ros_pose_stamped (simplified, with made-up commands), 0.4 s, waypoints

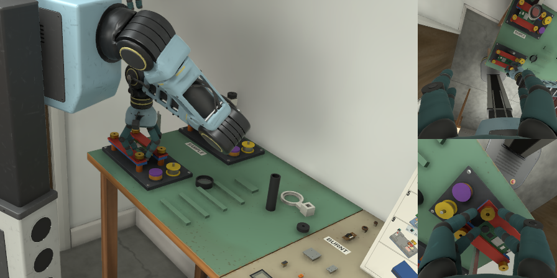R 294 -66 73, 1 0 -100, -45 89 0, 33, tips 19 -24 131, 19 25 131, -19 21 130, -19 -20 130. L 398 108 438, 0 0 -100, 0 -100 0, 112, tips 19 66 131, 19 -66 131, -19 -66 131, -19 66 131. Base. Camera -736 -825 759, 79 42 -45, 50 -86 8
right_pose: {position: {x: 0.2940, y: -0.0663, z: 0.0733}, orientation: {x: -0.233, y: 0.972, z: -0.002, w: 0.002}}
right_gripper: {position: 0.0333}
right_thumb: {thumb_x: 0.0190, thumb_y: -0.0243, thumb_z: 0.1309}
right_index: {index_x: 0.0186, index_y: 0.0252, index_z: 0.1312}
right_middle: {middle_x: -0.0186, middle_y: 0.0206, middle_z: 0.1301}
right_ring: {ring_x: -0.0186, ring_y: -0.0202, ring_z: 0.1300}
left_pose: {position: {x: 0.3975, y: 0.1076, z: 0.4381}, orientation: {x: 1.000, y: 0.000, z: -0.001, w: 0.000}}
left_gripper: {position: 0.1117}
left_thumb: {thumb_x: 0.0186, thumb_y: 0.0661, thumb_z: 0.1310}
left_index: {index_x: 0.0186, index_y: -0.0661, index_z: 0.1311}
left_middle: {middle_x: -0.0186, middle_y: -0.0661, middle_z: 0.1311}
left_ring: {ring_x: -0.0186, ring_y: 0.0661, ring_z: 0.1310}
base: {forward: 0.0000, left: 0.0000, turn_left: 0.000}

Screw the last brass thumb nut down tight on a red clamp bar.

right_pose: {position: {x: 0.2813, y: -0.0645, z: 0.0833}, orientation: {x: -0.715, y: 0.699, z: -0.002, w: -0.001}}
right_gripper: {position: 0.0217}
right_thumb: {thumb_x: 0.0190, thumb_y: -0.0176, thumb_z: 0.1309}
right_index: {index_x: 0.0186, index_y: 0.0183, index_z: 0.1312}
right_middle: {middle_x: -0.0186, middle_y: 0.0180, middle_z: 0.1311}
right_ring: {ring_x: -0.0186, ring_y: -0.0176, ring_z: 0.1309}
left_pose: {position: {x: 0.3972, y: 0.1070, z: 0.4384}, orientation: {x: 1.000, y: 0.000, z: 0.000, w: 0.000}}
base: {forward: -0.0003, left: -0.0003, turn_left: 0.000}
